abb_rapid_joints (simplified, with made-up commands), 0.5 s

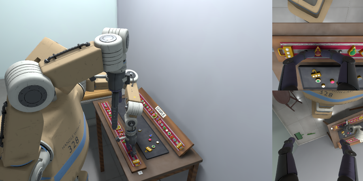R joints 170 1 -146 75 51 99 174, 279 -100 540, 0 0 -100, 0 100 0, 126, tips 0 -74 146, 0 74 147. L joints 85 34 -111 115 -70 -15 107, 304 235 20, 0 0 -100, -46 89 0, 14, tips 0 16 128, 0 -14 129. Torso joints 521. Base. Camera 357 -689 947, -3 87 -49, 100 4 2
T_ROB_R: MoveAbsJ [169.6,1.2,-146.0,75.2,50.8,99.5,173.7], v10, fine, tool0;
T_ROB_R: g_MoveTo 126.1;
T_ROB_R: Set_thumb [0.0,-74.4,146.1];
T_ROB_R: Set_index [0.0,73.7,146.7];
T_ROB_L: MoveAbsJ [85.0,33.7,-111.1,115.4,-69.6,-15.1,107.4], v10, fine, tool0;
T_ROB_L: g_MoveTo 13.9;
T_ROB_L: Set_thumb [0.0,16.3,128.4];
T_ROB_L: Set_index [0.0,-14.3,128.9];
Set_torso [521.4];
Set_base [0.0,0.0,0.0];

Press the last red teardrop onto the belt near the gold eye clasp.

T_ROB_R: MoveAbsJ [169.6,1.3,-145.8,75.1,50.6,99.7,173.7], v10, fine, tool0;
T_ROB_L: MoveAbsJ [85.8,33.8,-110.6,116.4,-70.5,-14.3,108.5], v10, fine, tool0;
T_ROB_L: g_MoveTo 17.5;
T_ROB_L: Set_thumb [0.0,19.3,128.7];
T_ROB_L: Set_index [0.0,-17.1,129.2];
